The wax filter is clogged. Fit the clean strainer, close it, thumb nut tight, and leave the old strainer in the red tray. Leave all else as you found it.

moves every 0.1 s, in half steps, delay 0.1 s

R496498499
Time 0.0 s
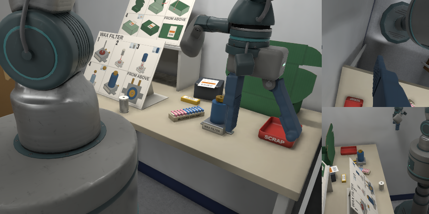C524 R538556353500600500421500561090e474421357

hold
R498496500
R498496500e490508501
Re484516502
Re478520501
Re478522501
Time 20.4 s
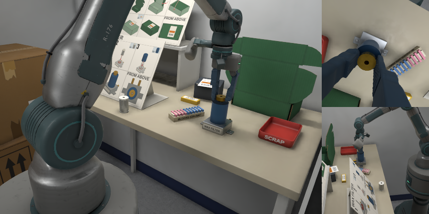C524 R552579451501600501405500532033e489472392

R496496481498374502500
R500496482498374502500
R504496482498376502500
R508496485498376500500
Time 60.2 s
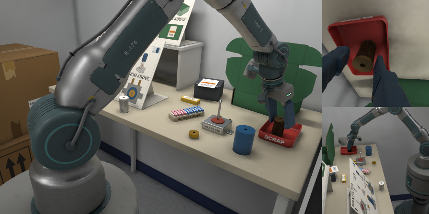C524 R603594444532593516454500589050e511485392

R414434482498490502500
R387450483498486502500
R373462485497484504500
R366470488497484504500
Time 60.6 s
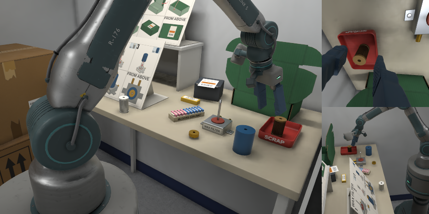C524 R588580440531593518449500586054e496473386

R366474494497482504500
R364480504497478504500
R363486514497476504500
R364494524496474503500
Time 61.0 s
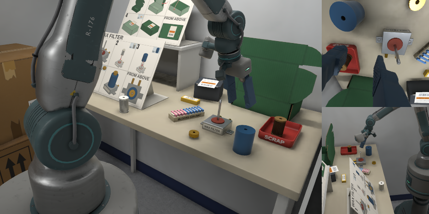C524 R557575440527594521437501577054e474463376

R366500535497472506500
R369506543497470506500
R371510547499470504500
R370510549499470504500
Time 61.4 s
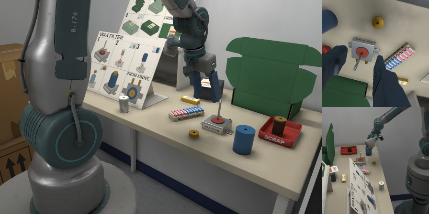C524 R530575447521595523423502564054e464461372

R372510550499468504500
R372510552501468504500
R372512552501468504500
R372510552502470502500
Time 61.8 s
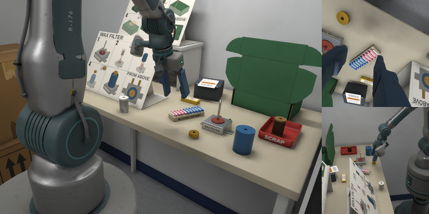C524 R504578457515595527411501546054e459461371

R372510552502470502500
R370510549504468503500
R374510550504470503500
R385510545504472503500
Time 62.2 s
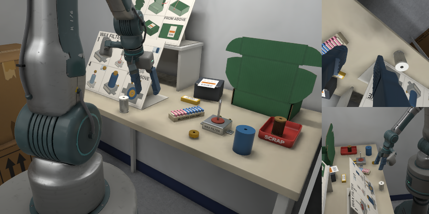C524 R479580467510595530403501526054e456461375

R404510540504476503500
R436518530504484503500
R465524522502490502500
R487520510
